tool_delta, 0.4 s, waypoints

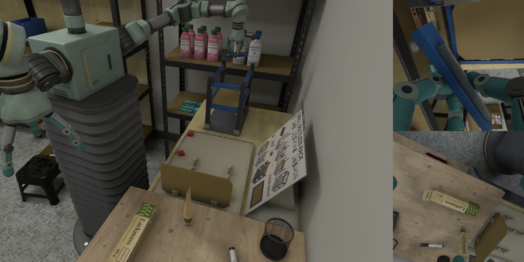R -344 363 446, 0 100 0, 39 0 92, 142, tips 0 -82 147, 71 41 147, -71 41 147. L 223 415 1359, 5 97 22, 6 22 -97, 8, tips 0 17 144, 6 -8 142, -6 -8 142. Base. Camera 781, 2 57 82, 100 -3 0

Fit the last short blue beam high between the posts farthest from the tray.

R500500500500500500500t500500500m500500500 L547430568505504543492t500484492i488511490m513511490 B500500500
